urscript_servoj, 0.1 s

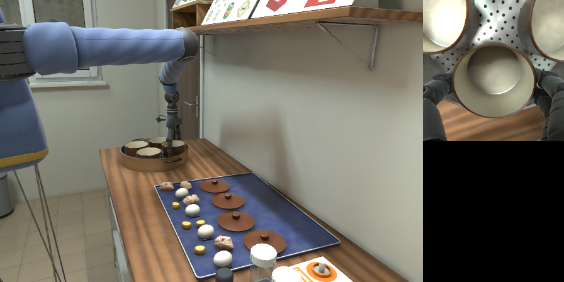R joints 94 3 -115 75 -67 10 122, 832 120 85, 0 0 -100, 75 66 0, 117, tips 0 -70 177, 15 69 178, -15 70 178. Torso joints 790. Base. Camera -81 -1188 599, 64 71 -29, 74 -67 2
servoj([1.6457, 0.0526, -2.0053, 1.3110, -1.1705, 0.1720, 2.1295])
rq_move(60)
set_thumb([0.000, -0.070, 0.177])
set_index([0.015, 0.069, 0.178])
set_middle([-0.015, 0.070, 0.178])
set_torso([0.790])
set_base([0.000, 0.000, 0.0000])

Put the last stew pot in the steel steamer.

servoj([1.6305, 0.0499, -2.0087, 1.3046, -1.1639, 0.1606, 2.1271])
rq_move(85)
set_thumb([0.000, -0.049, 0.178])
set_index([0.015, 0.051, 0.179])
set_middle([-0.015, 0.052, 0.179])
